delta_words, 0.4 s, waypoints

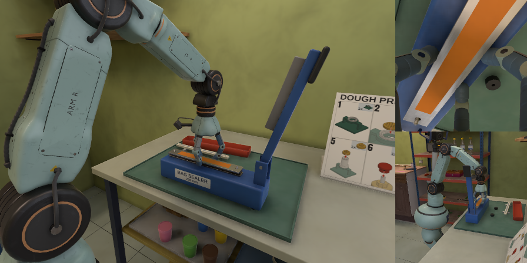R 29 317 651, 0 100 0, 51 0 86, 51, tips 0 -36 147, 28 17 146, -26 16 146. Base. Camera 423, 0 33 95, 100 -1 0

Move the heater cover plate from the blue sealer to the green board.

R up 14 close 15t500507499i496496499m504495499 B500500500
